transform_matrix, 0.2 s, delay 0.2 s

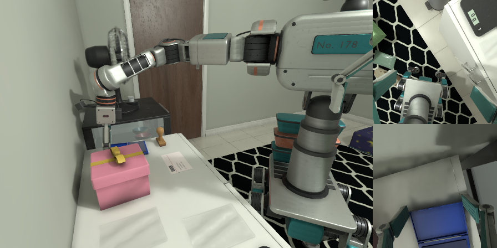R 449 -767 26, 9 -10 -99, -76 -66 0, 110. L 495 -29 264, 0 0 -100, 0 -100 0, 144. Camera 928 -241 386, -86 -35 -38, -37 93 -2
right matrix: 0.649 -0.755 0.091 0.449 -0.749 -0.655 -0.102 -0.767 0.136 -0.001 -0.991 0.026; gripper: 0.110
left matrix: 1.000 0.004 0.000 0.495 0.004 -1.000 -0.001 -0.029 -0.001 0.001 -1.000 0.264; gripper: 0.144

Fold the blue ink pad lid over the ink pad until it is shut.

right matrix: 0.648 -0.756 0.092 0.429 -0.749 -0.655 -0.103 -0.743 0.138 -0.002 -0.990 0.076; gripper: 0.109
left matrix: 1.000 0.004 0.000 0.495 0.004 -1.000 -0.001 -0.029 0.000 0.001 -1.000 0.264
